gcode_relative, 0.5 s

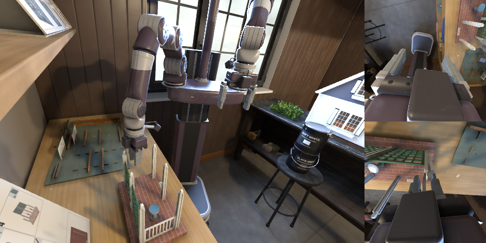R 423 -358 994, 1 0 -100, -82 -58 0, 28. L 414 0 1243, 0 0 -100, 0 -100 0, 94. Base. Camera 947 -291 1448, -87 17 -46, 14 98 11

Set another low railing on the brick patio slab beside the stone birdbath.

T1 G91 G1 X-100.1 Y-67.7 Z-8.8 A-0.2 B0.2 C18.6 S28.3
T2 G91 G1 X0.3 Y-0.1 Z-0.1
